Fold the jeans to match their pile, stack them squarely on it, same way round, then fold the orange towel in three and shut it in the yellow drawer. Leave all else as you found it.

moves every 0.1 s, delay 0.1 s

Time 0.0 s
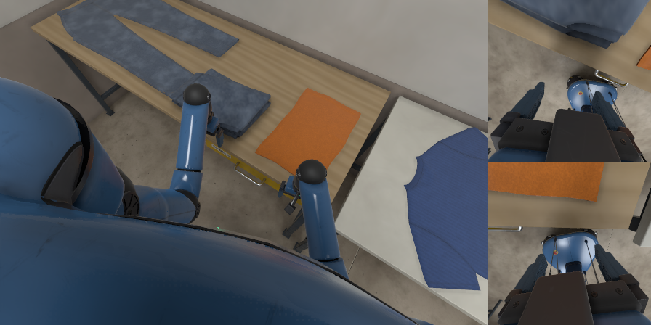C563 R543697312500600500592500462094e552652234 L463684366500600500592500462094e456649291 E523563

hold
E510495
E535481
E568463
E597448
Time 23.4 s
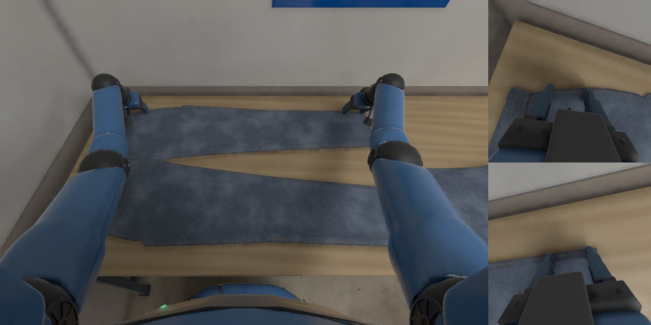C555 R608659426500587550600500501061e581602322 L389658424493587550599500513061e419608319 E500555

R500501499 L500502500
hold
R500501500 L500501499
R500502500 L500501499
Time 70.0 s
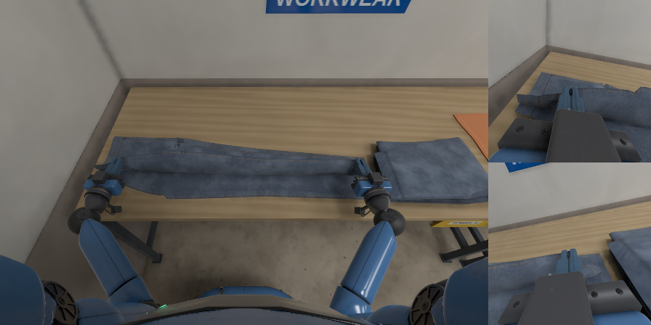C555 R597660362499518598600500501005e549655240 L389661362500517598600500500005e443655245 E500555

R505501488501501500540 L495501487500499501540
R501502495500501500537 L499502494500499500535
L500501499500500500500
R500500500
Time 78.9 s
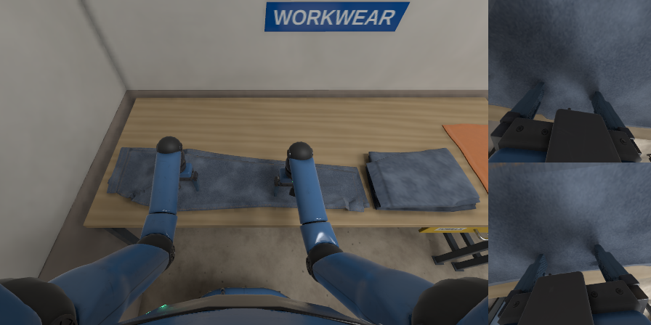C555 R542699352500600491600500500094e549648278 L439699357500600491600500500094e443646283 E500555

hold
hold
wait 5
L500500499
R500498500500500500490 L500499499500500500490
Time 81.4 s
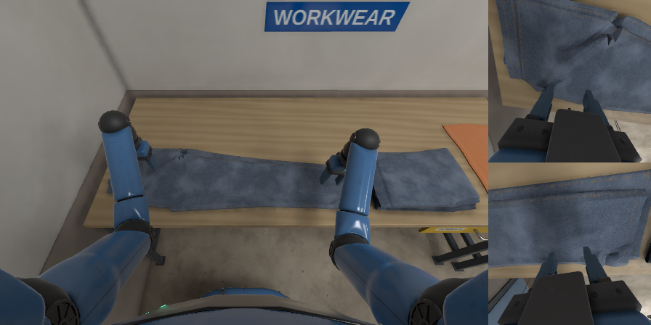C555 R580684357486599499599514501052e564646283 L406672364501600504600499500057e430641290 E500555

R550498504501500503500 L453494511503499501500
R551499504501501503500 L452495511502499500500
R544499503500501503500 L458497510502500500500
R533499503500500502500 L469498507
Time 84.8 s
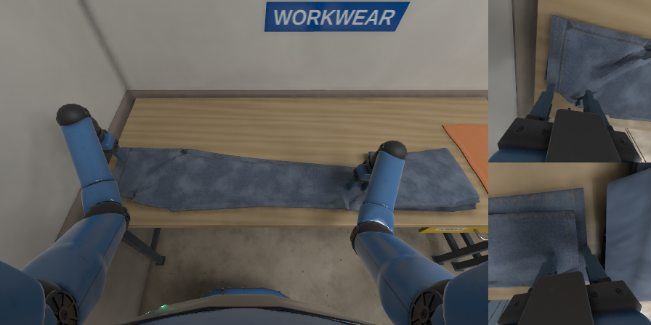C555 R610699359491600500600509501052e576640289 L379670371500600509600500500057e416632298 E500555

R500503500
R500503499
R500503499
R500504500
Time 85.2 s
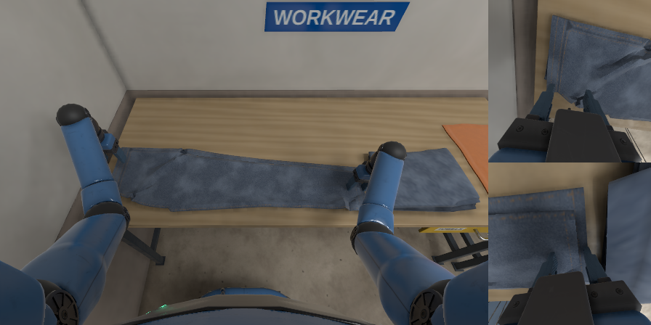C555 R610700359492600500600508501052e576640289 L379670371500600509600500500057e416632298 E500555

R500503500
hold
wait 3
R499502499500500501494
R498502499
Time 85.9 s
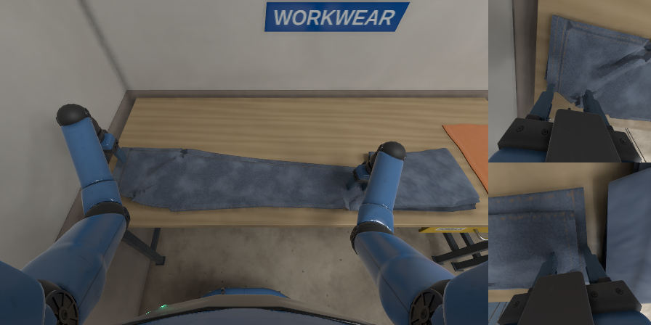C555 R610700359492600500600508501052e577640289 L379670371500600509600500500057e416632298 E500555

R496503500
R495503500
R496503499
R498503499500500501494
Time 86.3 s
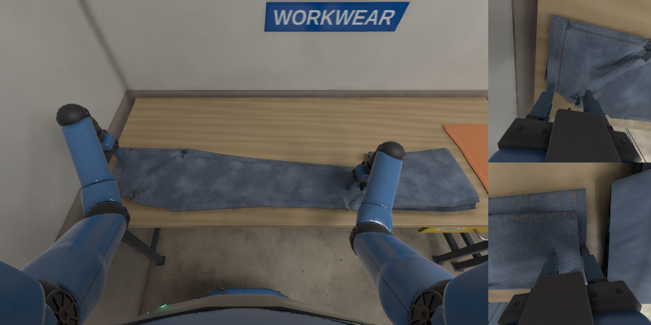C555 R609700360492600501600508501046e576640289 L379670371500600509600500500057e416632298 E500555

hold
R499502499500500501495
hold
hold
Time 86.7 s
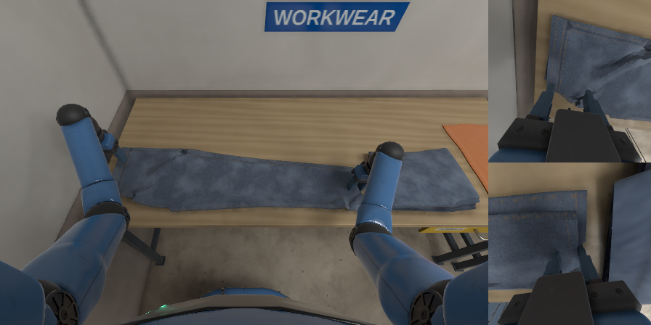C555 R608700360492600501600508501035e576640288 L379670371500600509600500500057e416632298 E500555

hold
R498503499499500500494
R497503499
R496502499500501501494
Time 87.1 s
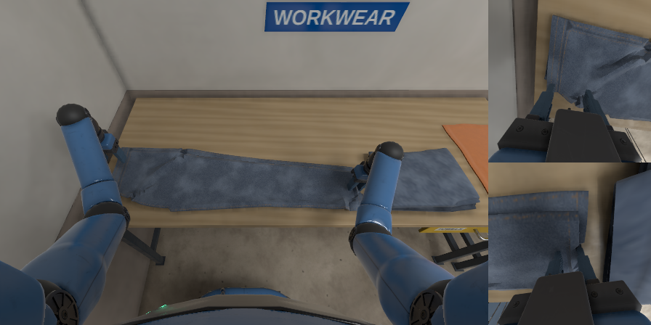C555 R608701360492600500600508501030e576640289 L379670371500600509600500500057e416632298 E500555

R496503499
R497503499500500500496
hold
hold
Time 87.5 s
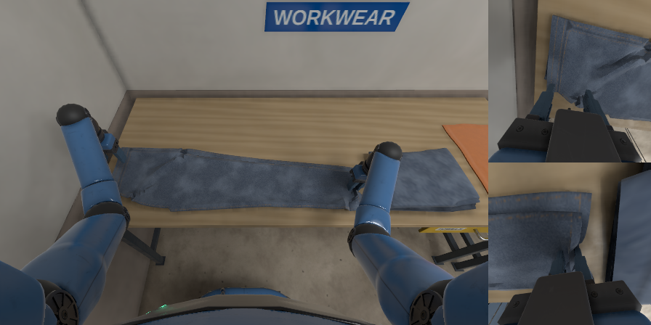C555 R607701360492600501600508501020e575641288 L379670371500600509600500500057e416632298 E500555

hold
R498503499499500501494
R497503499
R497503499500500500494
R496503499
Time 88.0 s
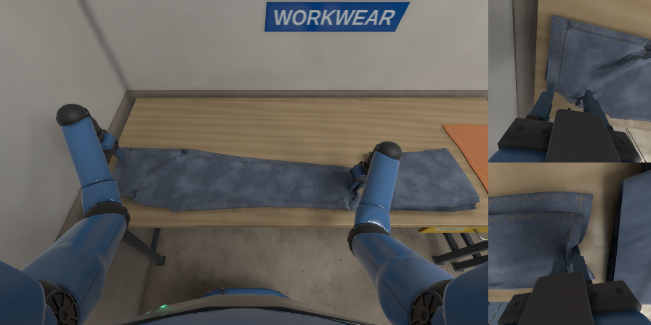C555 R607701360491600500600509501016e575641288 L379670371500600509600500500057e416632298 E500555

R496504499500500500495
R497503499
R498503499499500501497
hold
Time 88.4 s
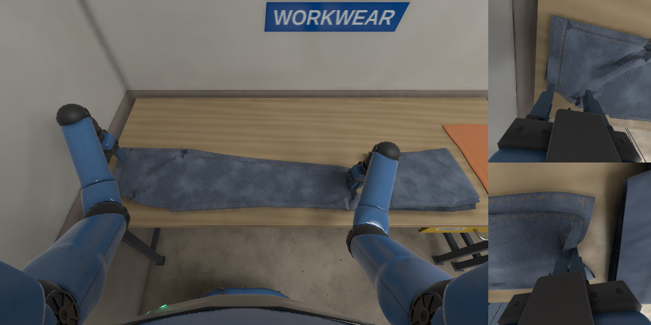C555 R606700360492600501600508501010e574641288 L379670371500600509600500500057e416632298 E500555

R499504499500500500497
hold
hold
hold
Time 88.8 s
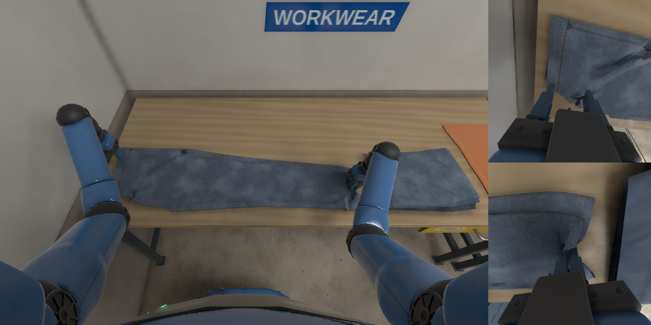C555 R605700360492600501600508500009e574641288 L379670371500600509600500500057e416632298 E500555

R500498500
R499496499499500500500
R498492499499500499500
R496488499499500498500
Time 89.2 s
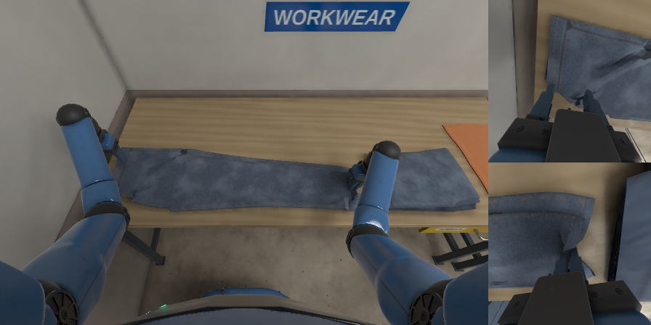C555 R605699359492600500600508500009e574641287 L379670371500600508600500500057e416632297 E500555

R496485500499500498500
R496486500500500498500
R495486500500500498500
R493487500500500498500
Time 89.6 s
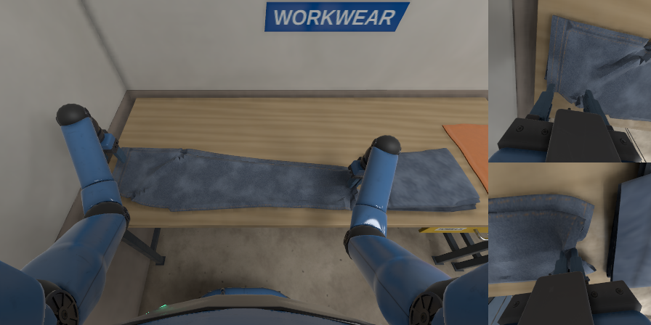C555 R603692359496600500600504500008e572642287 L379670371500600509600500500057e416632298 E500555

R492488500500500497500
R492489500
R492490500499499498500
R494493501
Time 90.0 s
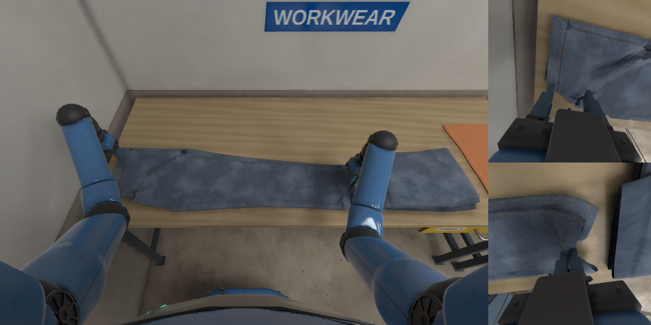C555 R600688359499600500600501500008e570643287 L379670371500600509600500500057e416632298 E500555

R497497500
hold
hold
hold
hold
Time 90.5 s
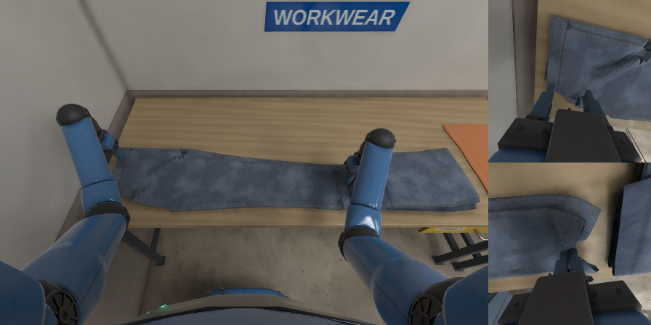C555 R599687359499600499600501501008e569643287 L379670371500600509600500500057e416632298 E500555

R496497500501500498500 L505500500
R492495501501500496500 L512501501501500500500
R487494501501500494500 L519502502
R484492500501500493500 L523502503502500500500
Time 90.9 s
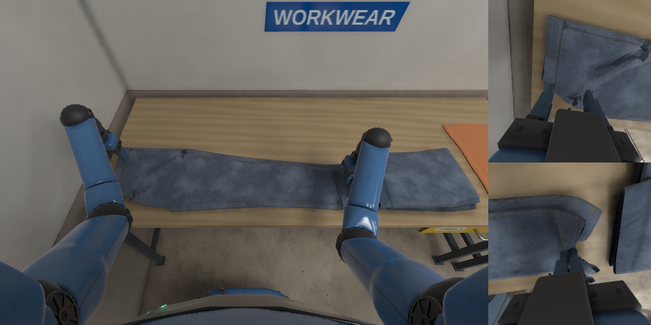C555 R595685360505600500600495501008e567644286 L384670371500600509600500500057e418633297 E500555

R483491500501500492500 L525502503
R483491501502500492500 L526502503502500499500
R482491501502500492500 L525502503502500499500
R483491501501500492500 L524502503502500500500
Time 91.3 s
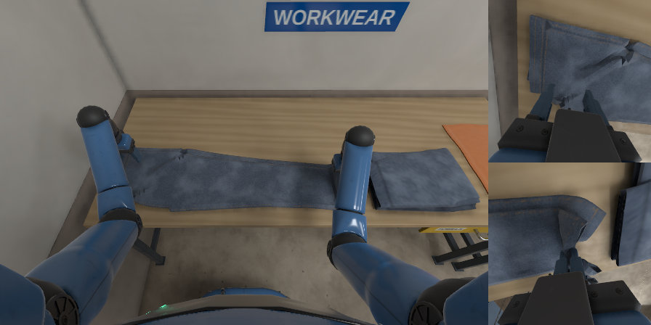C555 R589682360515599503599485501008e562645284 L393671372500599512600500501057e422636295 E500555

R486493501501500493500 L520502503
R490495501501500495500 L514502502501500500500
R495497500 L508500501
hold
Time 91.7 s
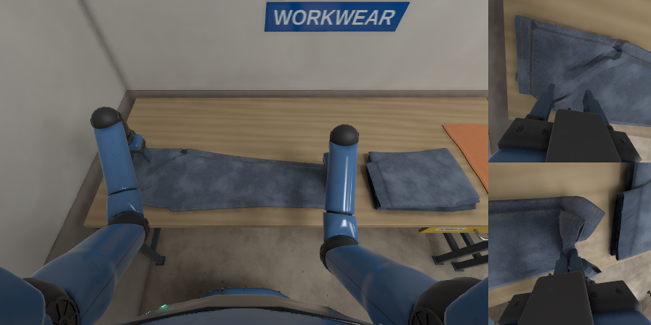C555 R583679360524597504597476500008e558647282 L401672374500599514600500501057e427638294 E500555

hold
hold
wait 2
R500500501
hold
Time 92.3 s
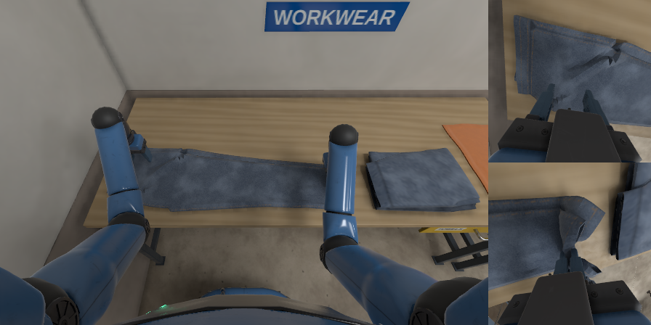C555 R583679360524597504597476500008e558646282 L401672374500599514600500501057e427638294 E500555

hold
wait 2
R500497500 L500498499
R500491500e500491500 L500491499e500491500
R500482500e500482500 L500483500e500482500
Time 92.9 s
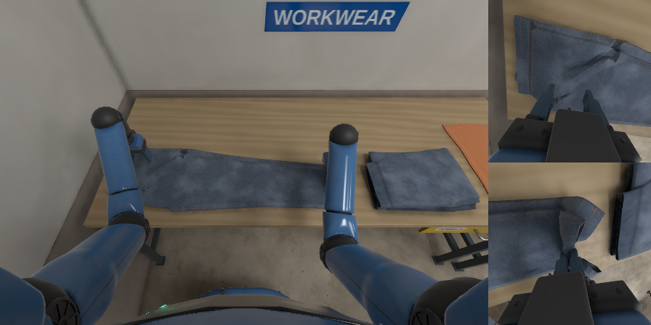C555 R583679360524597504597476500008e558646283 L401671373500599514600500501057e427638293 E500555

R500476499e500478500 L500477500e499477501
R500473499e500478501 L500474499e499478501
R500475499e500479501 L500475499e499478501
R500478500e500479501 L500478500e499479501
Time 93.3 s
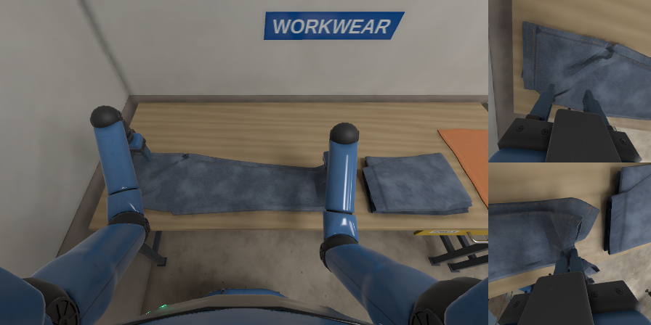C555 R583677361524597504597476500008e558646283 L401670374500599514600500501057e427638294 E500555

R500482500e500480500 L500482500e500480500
R500489500e500483499 L500489500e500483499
hold
hold
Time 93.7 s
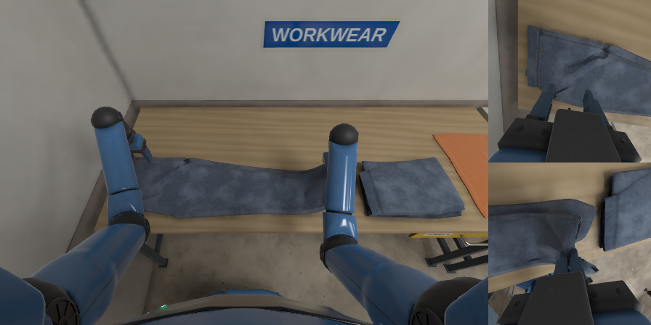C555 R583679361524597504597476500008e558647283 L401672374500599514600500501057e427639294 E500555

hold
hold
hold
hold
hold
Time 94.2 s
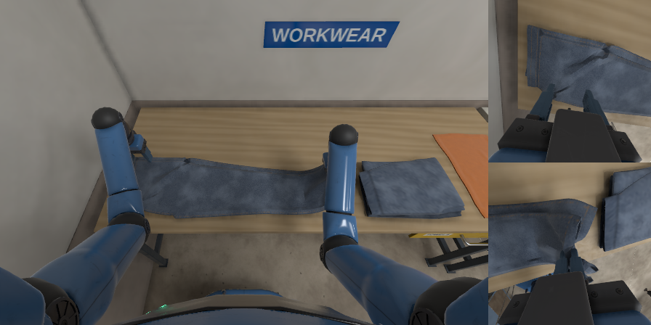C555 R583679360524597504597476500008e558646282 L401672373500599514600500501057e427638293 E500555

R495498500500500498500 L506500500
R489497500501500496500 L513501501
R483496501502500494500 L520501502501500500500
R479494501502499493500 L525502503
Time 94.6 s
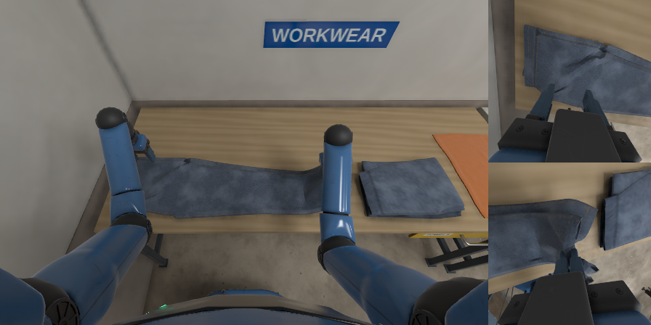C555 R580679361528596505596472500008e557647282 L405672374500599514600500501057e428639293 E500555

R477494501502499492500 L528502503501500500500
R476495501502499492500 L528502503
R476495501502499492500 L528502503501500500500
R477495501502499492500 L527503503502500500500
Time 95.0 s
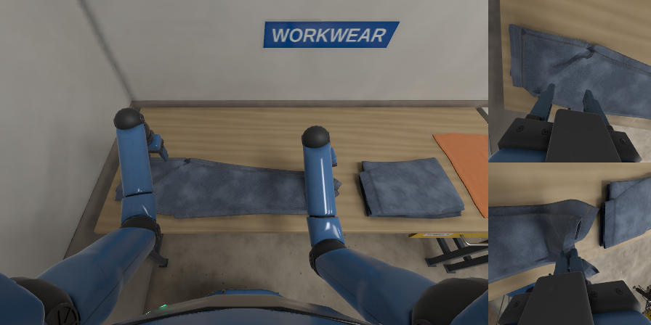C555 R570676361539592508592461500008e551648281 L417673376500599516600500501057e433640292 E500555

R481495501501499494500 L522502502
R487496501501500496500 L516501501
R493498501501500497500 L508500501
L502500500
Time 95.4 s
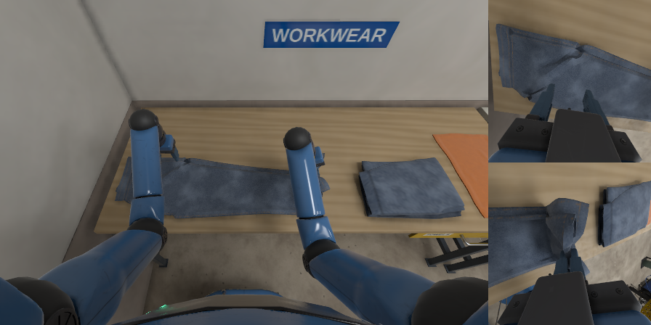C555 R563675362546588510588453500008e547647280 L426674377500598517600500501057e437641291 E500555

hold
hold
hold
B500502500
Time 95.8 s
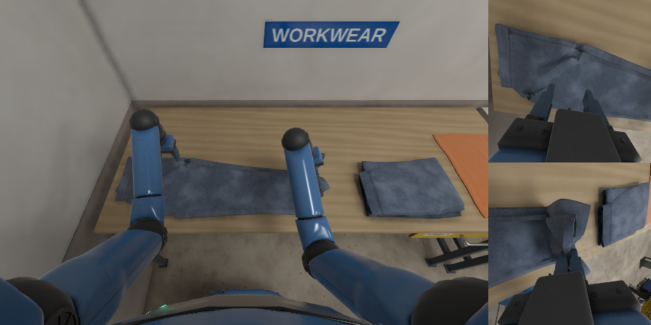C555 R562675362547588511588453500008e547647280 L426674377500599517600500501057e438641291 E500555

B500509500
B500521500
B500533500
B500542499
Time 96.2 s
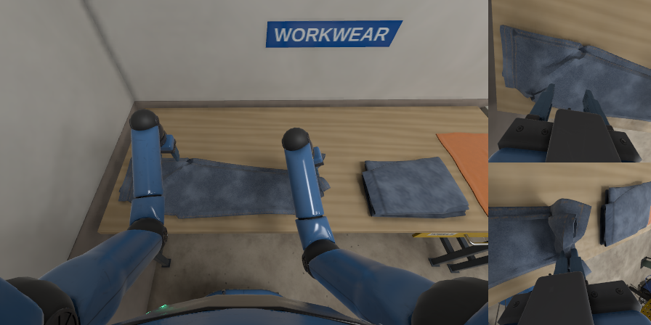C555 R561675362546588511588453500008e546647280 L425674377499599517600501501057e437641291 E500555

B500549499
B500552500
B500552500
B500549499
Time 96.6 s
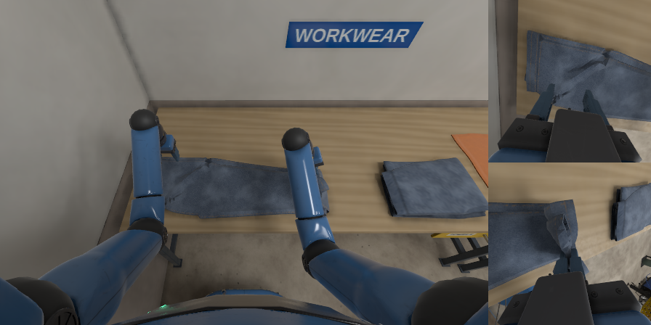C555 R563675362547588511588453500008e548647280 L426675377500599517600500501057e438641291 E500555

B500543499
B500535500
B500525500
B500513500
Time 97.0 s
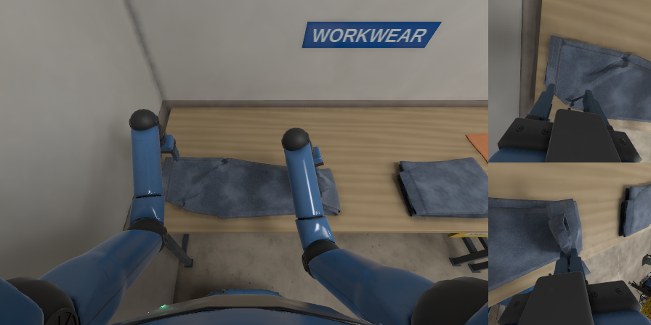C555 R563675362547587511588452500008e549647280 L427675377500599517600500501057e440641291 E500555

hold
hold
hold
hold
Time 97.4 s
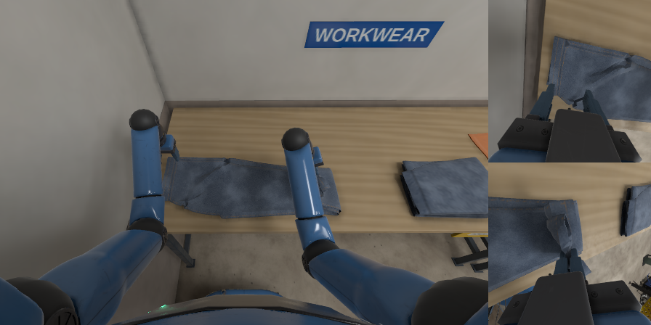C555 R562675362547588511588453500008e546647280 L426674377500599517600500501057e437641291 E500555

hold
hold
hold
hold
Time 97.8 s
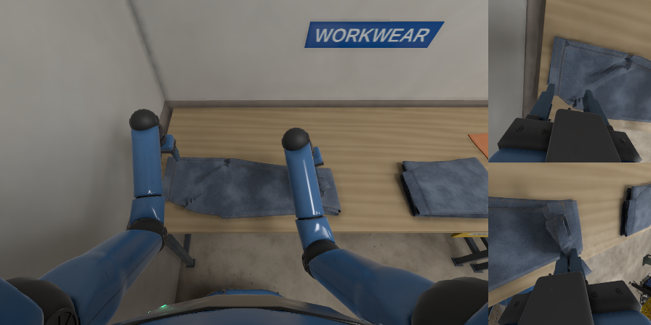C555 R563675362547588511588453500008e548647280 L426675377500599517600500501057e438641291 E500555

hold
hold
hold
hold
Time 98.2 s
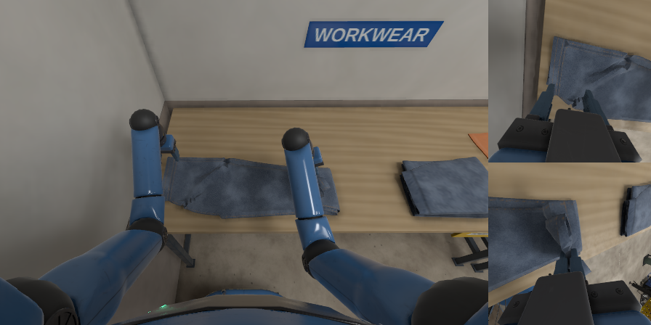C555 R562675362547588511588453500008e546647280 L426674377500599517600500501057e437641291 E500555

hold
hold
hold
hold
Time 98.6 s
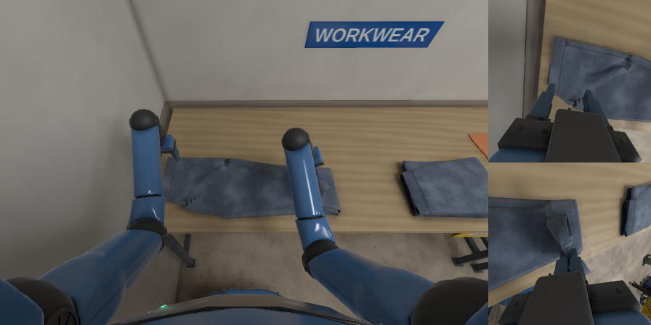C555 R562675362547588511588453500008e547647280 L426674377500599517600500501057e438641291 E500555

hold
hold
hold
hold
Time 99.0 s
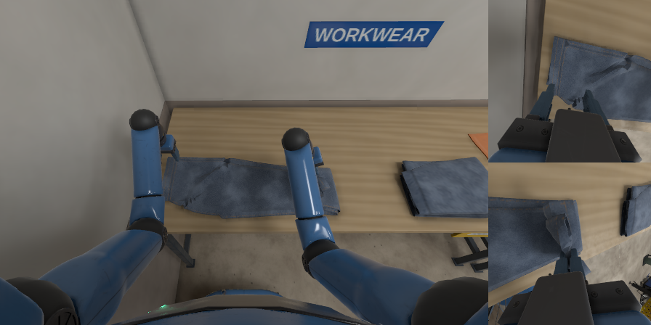C555 R562675362547588511588453500008e547647280 L426674377500599517600500501057e437641291 E500555

hold
hold
hold
hold
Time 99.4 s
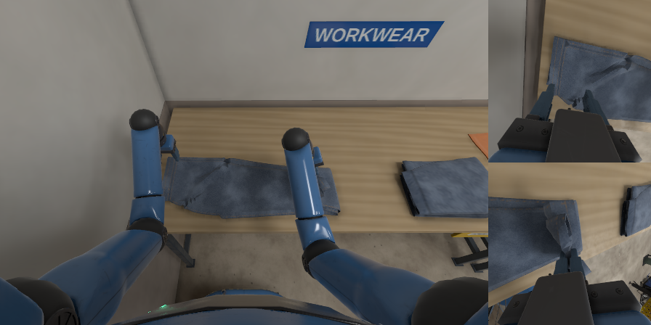C555 R562675362547588511588453500008e547647280 L426674377500599517600500501057e437641291 E500555

hold
hold
R496501500500500498500 L498500501
R491503500500500495500 L497500503499500500500
R485505500499500492500 L494500505
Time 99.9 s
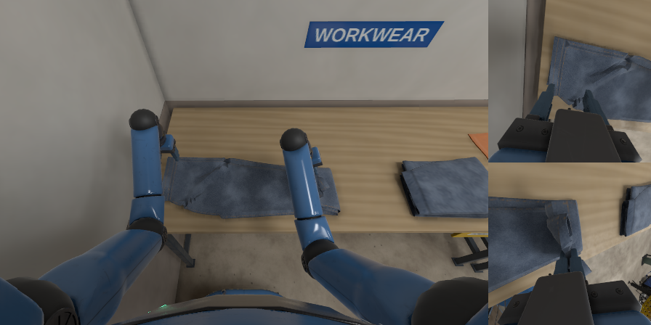C555 R561675362549587511587451500008e546647280 L425675377500599517600500501057e437641291 E500555

R480506501499501490500 L492500506499500500500
R478507501499501489500 L492500506
R479507501499500489500 L492500506499500499500
R484505501499500492497 L494500505
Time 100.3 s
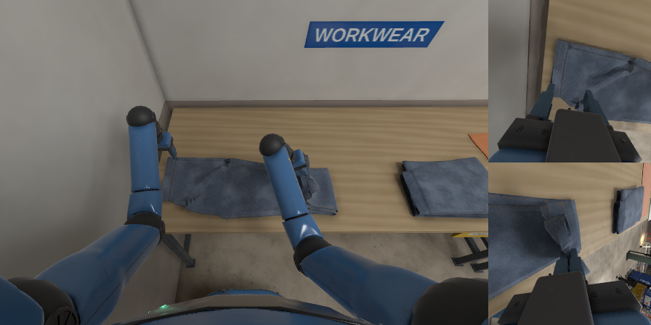C555 R553678362561578509579438500008e541646282 L423675379500599515600500501057e436639294 E500555

R489504500499500495500 L496500503499500500500
R494502499500500497500
R498500499
hold
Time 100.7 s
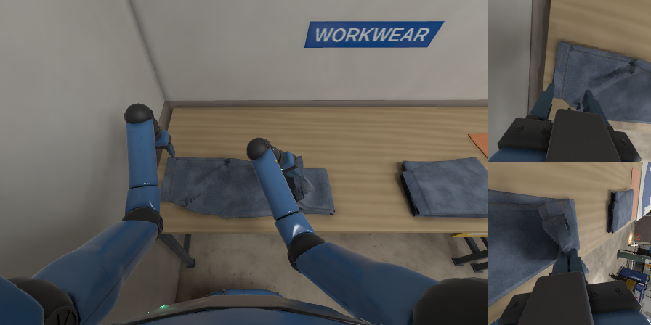C555 R548680362567574508574433501007e538645283 L421675381500599514600500501057e435638297 E500555

hold
R500499500
hold
hold
hold
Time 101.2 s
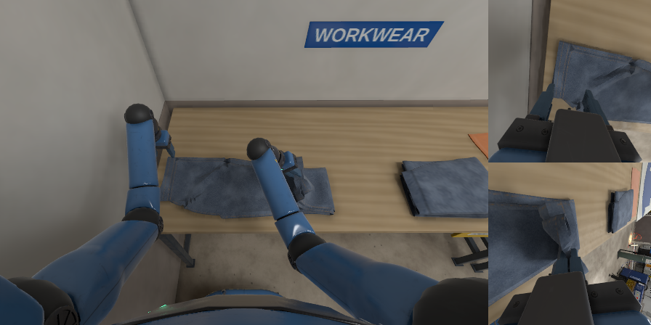C555 R548680362567574508574433501007e538645283 L421675381500599514600500501057e435638297 E500555

hold
R501500500 L501499500
hold
hold
R500499499
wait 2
R500500500 L500500500
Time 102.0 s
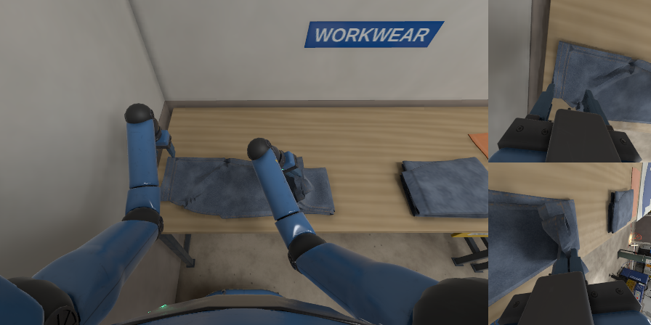C555 R549680362567574508574433501007e538645283 L421675381500599514600500501057e435638297 E500555

R500504500e500504501 L500505500e500504501
R500512500e500512501 L500512500e500513500
R500520500e500519501 L500520500e500519500
R500524500e500521500 L500525500e500521499
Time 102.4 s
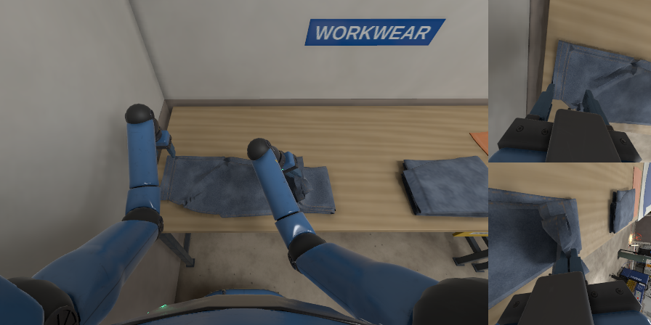C555 R549681363567574508574433501007e538644283 L421675381500599514600500501057e435636297 E500555

R500523500e500520500 L500523500e500521499
R500521499e500520501 L500521499e500520500
R500519499e500520501 L500519499e500520500
R500517499e500520501 L500517500e500520501
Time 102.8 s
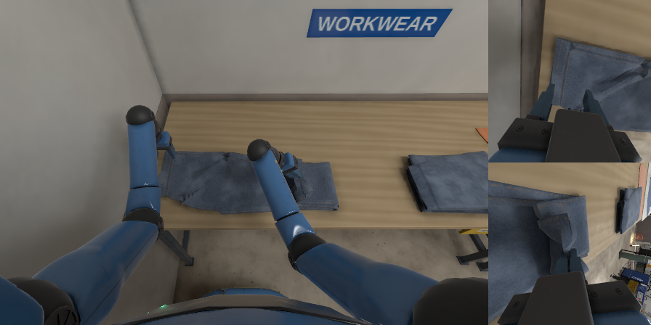C555 R549682362567574508574433501007e538644283 L421677381500599514600500501057e435637296 E500555

R500512500e499520501 L500512500e500519502
R500506500 L500505500
hold
hold
